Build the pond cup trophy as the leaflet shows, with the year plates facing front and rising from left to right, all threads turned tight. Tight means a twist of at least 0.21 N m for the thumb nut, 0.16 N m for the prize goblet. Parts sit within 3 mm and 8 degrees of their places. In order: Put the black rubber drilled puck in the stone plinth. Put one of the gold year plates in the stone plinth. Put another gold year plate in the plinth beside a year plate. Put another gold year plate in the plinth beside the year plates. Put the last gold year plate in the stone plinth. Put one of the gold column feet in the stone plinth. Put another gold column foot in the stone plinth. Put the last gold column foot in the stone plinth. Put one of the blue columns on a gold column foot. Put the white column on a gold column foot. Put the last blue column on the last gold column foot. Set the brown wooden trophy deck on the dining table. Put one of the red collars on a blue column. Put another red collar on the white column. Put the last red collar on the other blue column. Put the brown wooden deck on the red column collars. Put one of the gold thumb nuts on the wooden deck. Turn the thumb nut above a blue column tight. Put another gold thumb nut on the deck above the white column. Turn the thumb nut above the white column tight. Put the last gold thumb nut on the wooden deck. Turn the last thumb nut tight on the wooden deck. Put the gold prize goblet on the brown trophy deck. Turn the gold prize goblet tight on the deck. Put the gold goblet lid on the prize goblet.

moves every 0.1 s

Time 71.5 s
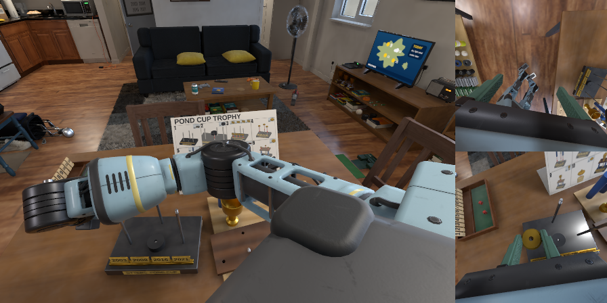C536 R427617345498579562600501502038e501571334 L413555224499600500508500600110e386523156 E454537

R502503500
R502503502
hold
R501503503
R500503503
R500503502
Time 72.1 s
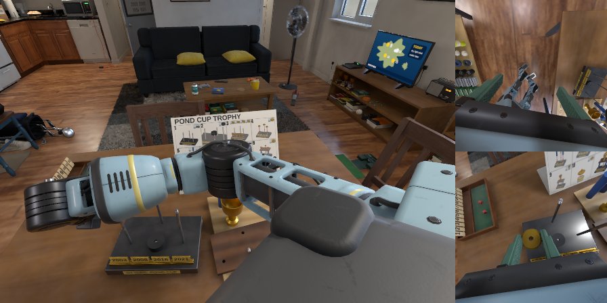C536 R427617346498579561600500502038e502571335 L413555224499600500508500600110e386523157 E454537

R500504501
R500504500
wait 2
R500503503
R500503504
R499503504
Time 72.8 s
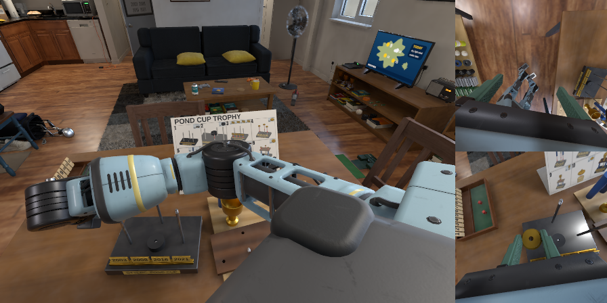C536 R427617346498579561600500502038e502571335 L413556224499600500508500600110e386523156 E454537

R498502502
R497499500
R496499499
R497499498
R497499496
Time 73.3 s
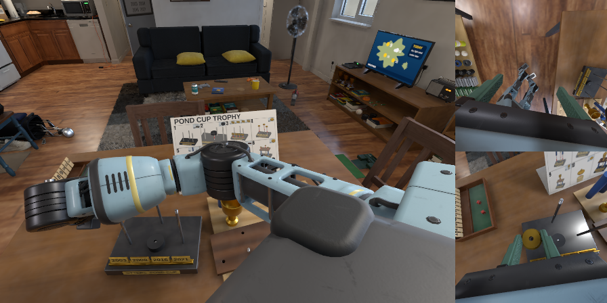C536 R426618346499579561600500502038e501572334 L413555224499600500508500600110e386523156 E454537

hold
R498499495
R499499495
R500499495
R501499495
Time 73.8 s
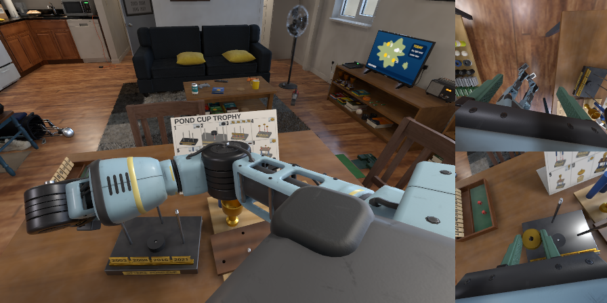C536 R427618345499579562600500502038e502572334 L413555224499600500508500600110e386523156 E454537

R502499496
R503499497
R503500498
R503500499
R502500500
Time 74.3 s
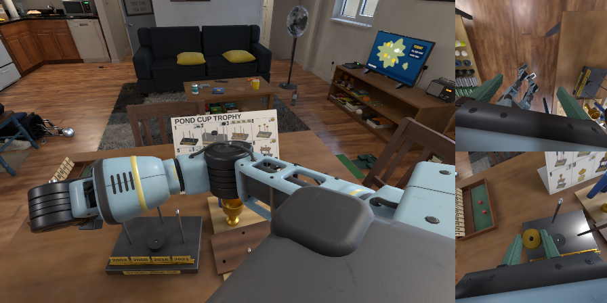C536 R427618346497579561600501503038e503572335 L413555224499600500508500600110e386523156 E454537

R502500501
R501499502
R500499502
R499500502
R499500500
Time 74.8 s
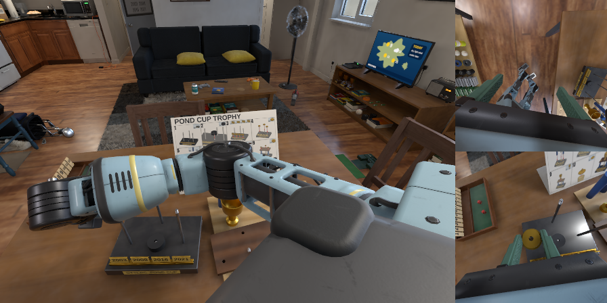C536 R427618346498580561600500502038e502572335 L413555224499600500508500600110e386523156 E454537

R499500498
R499500497
R500500498
hold
hold
R500516500e499504498
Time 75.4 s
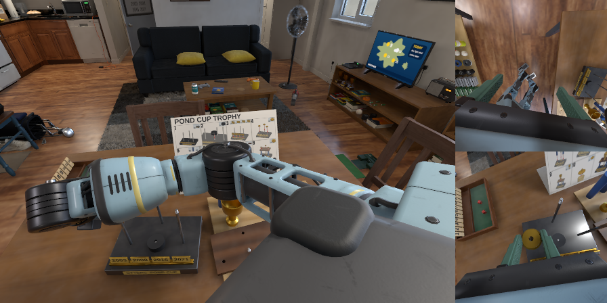C536 R427618346498579561600501502038e502572334 L413555224499600500508500600110e386523156 E454537

R499532500e500511495
R500540500e500517493
R499538500e500517492
R500538500e499517491
R500537499e498516490
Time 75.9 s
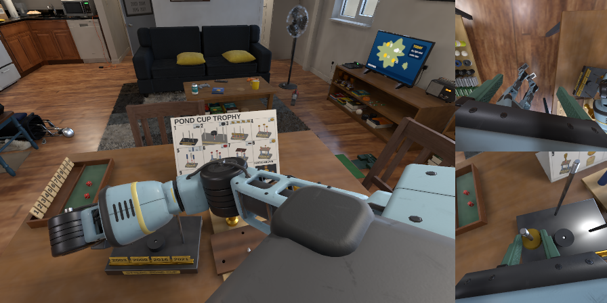C536 R427639346499579561600500502038e501580330 L413555224499600500508500600110e386523156 E454537

R500538499e498517489
R500537499e497516489
R500530499
R499520500
R499513500
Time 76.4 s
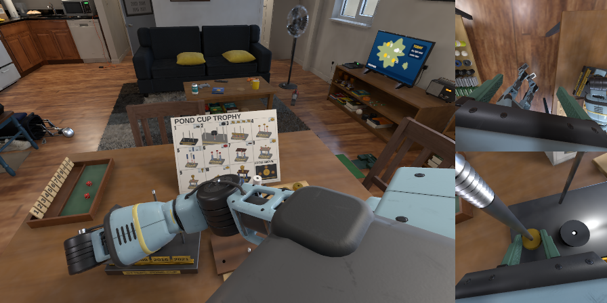C536 R427655346499579561600500502038e500587325 L413555224499600500508500600110e386523156 E454537

R500509499500500500517
hold
R500502500
hold
hold
hold
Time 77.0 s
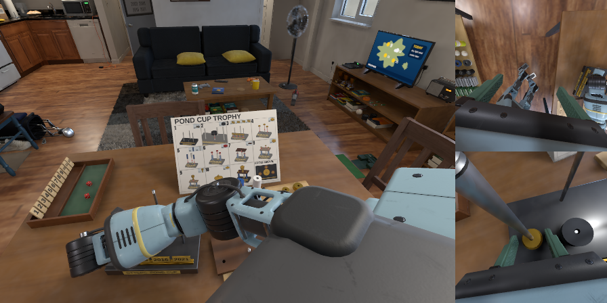C536 R427657345499579561600500502055e500588324 L413555224499600500508500600110e386523156 E454537

R500490500
R501479498499499500500
R510471489496496500500
R522470478493492500507e527488528
R534475470489487499500e537490531
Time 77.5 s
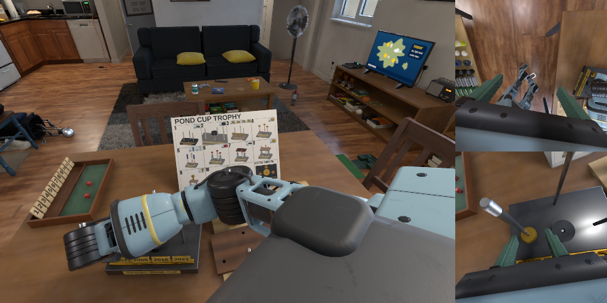C536 R431646341495582556600501508058e507584332 L413555224499600500508500600110e386523156 E454537

R542483467486484497500e544494529
R551492473485483496500e552496527
R558496484484482495500e560493526
R562501496484481494500e566489523
R563505504485482493500e567487517
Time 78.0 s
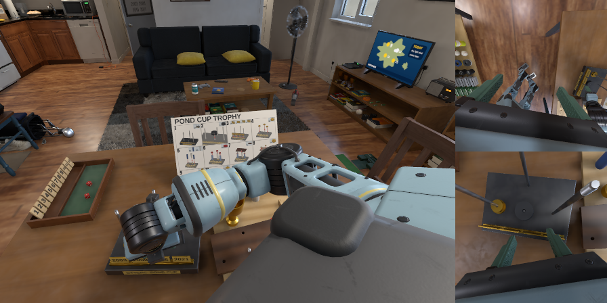C536 R459640330486595529592501540062e536580346 L413555224499600500508500600110e386523156 E454537

R564506508486483492500e566484511
R564506508487483492500e563481506
R564506509487483491500
R564506510488483490500
R564505510488483490500
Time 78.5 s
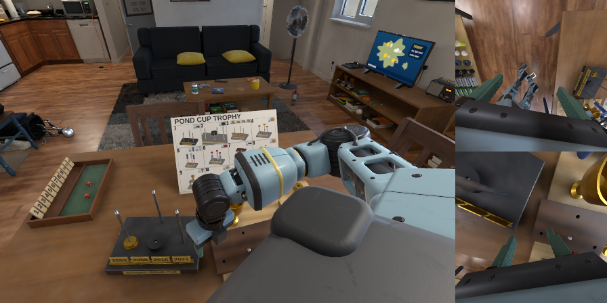C536 R489643334494600506577501564062e569571348 L413555224499600500508500600110e386523156 E454537

R565505510489483489500
R565504511490483488500
R565504511491482487500
R564507510492482487500
R564510510493483487500
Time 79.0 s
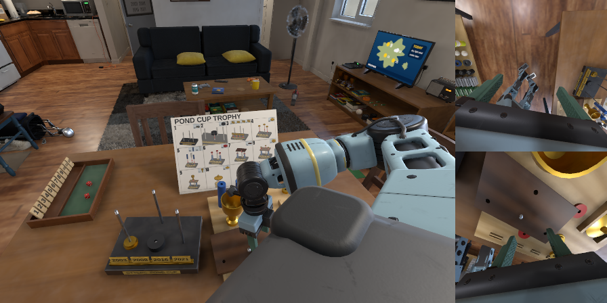C536 R528646340519597488549501587062e589562343 L413555224499600500508500600110e386523156 E454537

R562512508494483487500
R557515506495484487500
R544514504497488489500
R529510502498492492500
R515506501499495496500
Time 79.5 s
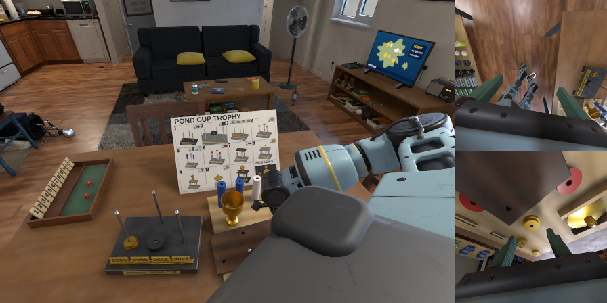C536 R554653343541590488526501597062e595560339 L413555224499600500508500600110e386523156 E454537

hold
hold
hold
hold
R500509500
R500518500
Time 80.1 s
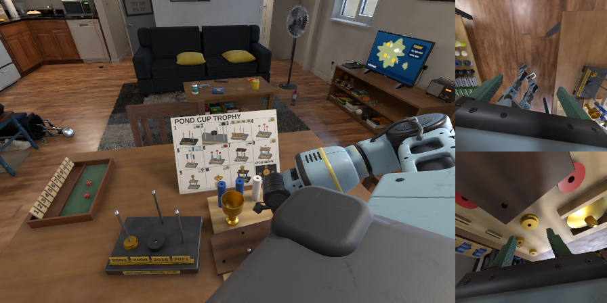C536 R555655343542590488524501597062e595561339 L413555224499600500508500600110e386523156 E454537

R500522500
R500519500e491506504
R500512500
hold
R500501499
